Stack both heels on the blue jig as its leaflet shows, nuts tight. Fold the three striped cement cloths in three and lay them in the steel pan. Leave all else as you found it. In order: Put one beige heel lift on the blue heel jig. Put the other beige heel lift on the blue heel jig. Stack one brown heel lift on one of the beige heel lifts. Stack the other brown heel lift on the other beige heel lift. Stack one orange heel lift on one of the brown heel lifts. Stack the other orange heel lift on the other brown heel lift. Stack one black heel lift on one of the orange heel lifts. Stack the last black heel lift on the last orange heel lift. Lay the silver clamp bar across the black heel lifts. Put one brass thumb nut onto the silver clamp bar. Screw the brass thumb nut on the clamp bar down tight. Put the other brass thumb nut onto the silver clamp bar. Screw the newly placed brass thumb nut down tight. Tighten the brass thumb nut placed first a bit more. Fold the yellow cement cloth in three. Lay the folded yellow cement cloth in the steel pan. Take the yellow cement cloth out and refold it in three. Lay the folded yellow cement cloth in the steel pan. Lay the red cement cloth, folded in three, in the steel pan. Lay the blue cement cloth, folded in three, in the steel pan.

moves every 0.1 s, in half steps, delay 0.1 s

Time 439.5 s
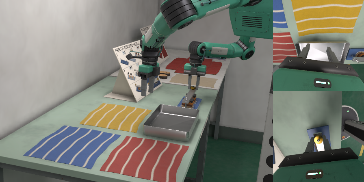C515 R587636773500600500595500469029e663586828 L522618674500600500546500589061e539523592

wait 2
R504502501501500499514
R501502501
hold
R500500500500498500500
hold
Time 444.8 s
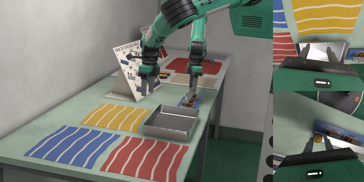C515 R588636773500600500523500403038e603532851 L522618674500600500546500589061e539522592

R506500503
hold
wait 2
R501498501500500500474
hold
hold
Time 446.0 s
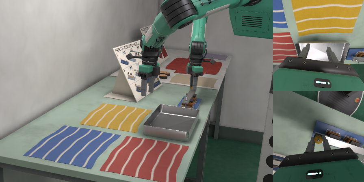C515 R588636774500600500520500402027e604533852 L522618674500600500546500589061e539522592

R503498500500548500500
R503498500500564500500
R504498501500570500500
R504500501500570500500
R504500501500570500500
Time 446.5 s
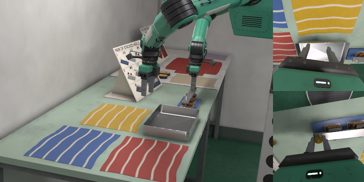C515 R588636774501600500465501406027e612540854 L522618675500600500546500589061e539522592

R504500501500570500500
R504500501500570500500
R504500501500570500500e526522502
R504500501500570500500
R504500501501570501500
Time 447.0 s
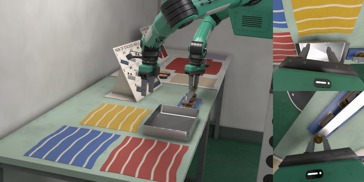C515 R588636773501600500419501442027e619545855 L522618674500600500546500589061e539522592

R504500501501568501500
R504500501500566500500
R504500501500556500500
R503500503500542500500
R503500503500522500500
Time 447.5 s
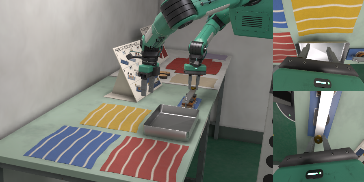C515 R588636773501600500400501496027e626552854 L522618674500600500546500589061e539522592

hold
hold
R501500499
R501500496
hold
hold
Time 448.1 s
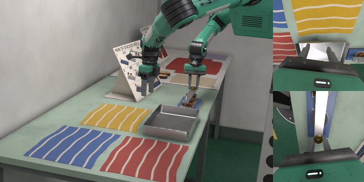C515 R588636773501600500400501502027e627553854 L522618675500600500546500589061e539522592

hold
R501500496500512500500
R500500497500530500500
R500500497499548501500
R500500497500562503500
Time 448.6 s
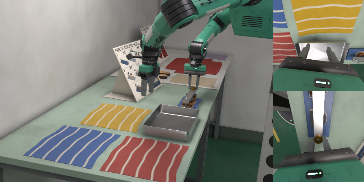C515 R588636773501600500402501518027e629555853 L522618675500600500546500589061e539522592

R500500497500568503500
R500500497500570503500
R501500499500570503500e521522492
R501500499500570503500
R501502499501570501500
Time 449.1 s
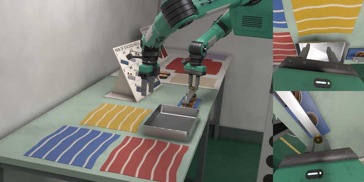C515 R588636773501600500431500573027e636561851 L522618675500600500546500589061e539523592

R500502500501570501500
R500502500501570501500
R500502500501570501500
R501502501501570501500
R501502501501570501500
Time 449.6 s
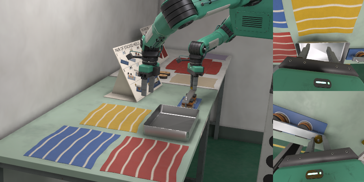C515 R588636773501600500490500599027e643568848 L522618674500600500546500589061e539523592

R501502501501570501500
R501502501501572501500
R503502503501572501500
R503502503501568501500e519518482
R503502503501556501500
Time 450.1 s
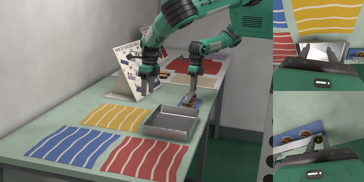C515 R588636773501600499553500585027e650574843 L522618674500600500546500589061e539523592

R503502503501540501500
R503502503503522500500
hold
hold
hold
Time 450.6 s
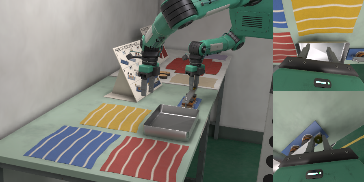C515 R588636773500600500572500569027e651576841 L522618674500600500546500589061e539522592

R501502501
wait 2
R501502501500510500500
R503502500500522500500
R503502500500534500500
R503502500501544501500
R503502500501550501500
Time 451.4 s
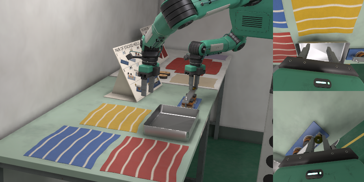C515 R588636773500600500582500557027e653577840 L522618674500600500546500589061e539523592

R503502500500552500500
R504502501500552500500
R504502501500550500500
R504502501500550500500
R504502501500552500500
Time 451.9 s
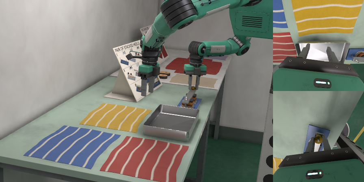C515 R588636773500600500600500509027e659583833 L522618674500600500546500589061e539522592

R506502500500552500500
R506502500500550500500
R506502500500540500500
R507502501500528500500
R507502501500514500500
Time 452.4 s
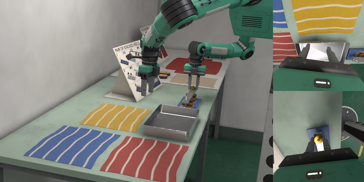C515 R587636773500600500594500466027e664587827 L522618674500600500546500589061e539522592

hold
hold
R504502501501500499516
R503502500
hold
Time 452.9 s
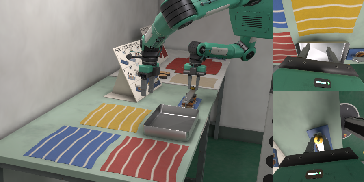C515 R588636773501600500592499462043e664588826 L522618674500600500546500589061e539522592

hold
hold
R500498500499480501500
R501498501499458501500
R501498501500434500500e470474540
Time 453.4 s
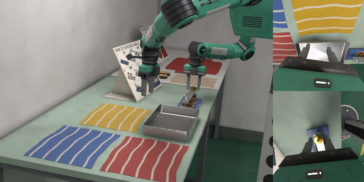C515 R588636773500600500597500476043e662586828 L522618674500600500546500589061e539522592

R500498500500418500500
R500498503500410500500
R503498500499408499500
R503498500499408499500
R503498500499408499500
